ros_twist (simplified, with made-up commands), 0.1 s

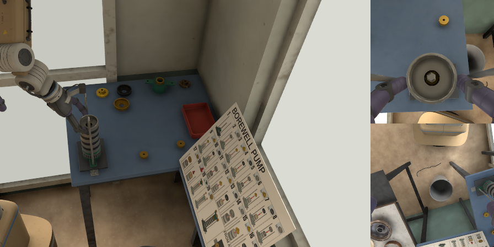R 339 -67 443, 0 0 -100, 0 100 0, 126, tips 0 -74 146, 0 74 147. L 441 222 172, 47 17 -86, 34 -94 0, 55, tips 0 36 146, 0 -36 146. Base. Camera 714 -536 1080, 2 67 -75, 99 9 11

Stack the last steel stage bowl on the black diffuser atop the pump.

right_twist: {linear: {x: 0.000, y: 0.000, z: 0.000}, angular: {x: 0.00, y: 0.00, z: 0.00}}
right_gripper: {position: 0.126}
right_thumb: {thumb_x: 0.000, thumb_y: 0.000, thumb_z: 0.000}
right_index: {index_x: 0.000, index_y: 0.000, index_z: 0.000}
left_twist: {linear: {x: -0.052, y: -0.018, z: 0.023}, angular: {x: 0.00, y: 0.00, z: 0.00}}
left_gripper: {position: 0.056}
left_thumb: {thumb_x: 0.000, thumb_y: 0.000, thumb_z: 0.000}
left_index: {index_x: 0.000, index_y: 0.000, index_z: 0.000}
cmd_vel: {linear: {x: 0.000, y: 0.000}, angular: {z: 0.00}}
